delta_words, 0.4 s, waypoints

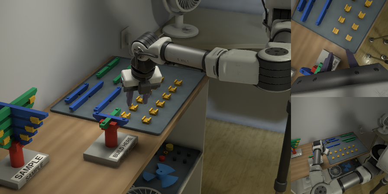R -21 690 1310, -12 93 36, 95 0 31, 40. Base. Camera 814, 0 46 89, 100 -1 0

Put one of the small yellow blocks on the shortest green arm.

R right 18 down 40 away 46 cw 26 B500500500
